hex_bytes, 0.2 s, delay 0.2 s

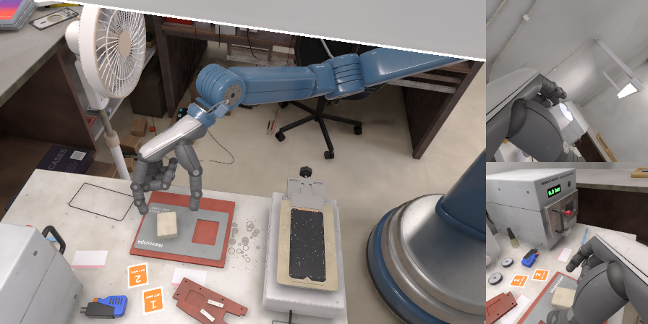R -132 631 415, 7 79 -61, -99 0 -11, 56, tips 22 13 177, 22 120 178, 9 62 106, -14 57 93, -30 55 85. L 482 262 19, -78 2 63, 63 5 77, 136, tips 21 15 175, 30 -148 177, 6 -149 178, -18 -150 173, -40 -147 146. Camera 727, 4 76 65, 100 -5 0

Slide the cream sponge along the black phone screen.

8987236D3800800800954800800800800800800800800800800800800800800800800800800800800800000800800800800800800800800800800800800800800800
